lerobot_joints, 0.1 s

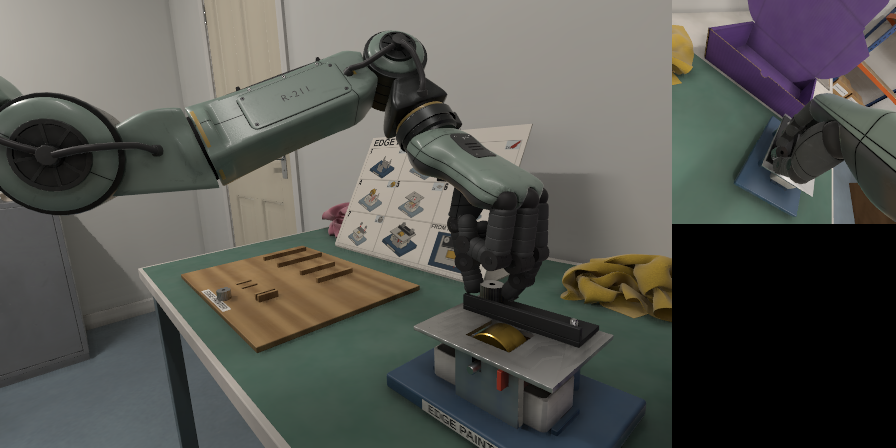R joints 25 50 58 -36 -96 65, 685 -407 100, -2 1 -100, -15 -99 -1, 6, tips 16 39 149, 25 74 150, 8 54 84, -14 50 74. Torso joints 576. Camera 310 -566 251, 68 70 -20, 71 -70 -7
{"j1.pos": 25.0, "j2.pos": 50.0, "j3.pos": 58.4, "j4.pos": -35.6, "j5.pos": -96.3, "j6.pos": 65.3, "grip.pos": 5, "thumb_x.pos": 16.3, "thumb_y.pos": 38.6, "thumb_z.pos": 148.7, "index_x.pos": 25.2, "index_y.pos": 74.0, "index_z.pos": 149.6, "middle_x.pos": 8.3, "middle_y.pos": 53.5, "middle_z.pos": 84.1, "ring_x.pos": -14.2, "ring_y.pos": 50.2, "ring_z.pos": 74.4, "t1.pos": 576.4}

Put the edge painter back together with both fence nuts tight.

{"j1.pos": 25.0, "j2.pos": 50.1, "j3.pos": 58.4, "j4.pos": -35.6, "j5.pos": -96.3, "j6.pos": 65.4, "grip.pos": 0, "thumb_x.pos": 24.7, "thumb_y.pos": 51.6, "thumb_z.pos": 144.7, "index_x.pos": 22.8, "index_y.pos": 61.9, "index_z.pos": 145.6, "middle_x.pos": 8.3, "middle_y.pos": 53.4, "middle_z.pos": 83.7, "ring_x.pos": -14.2, "ring_y.pos": 50.2, "ring_z.pos": 74.5, "t1.pos": 576.4}
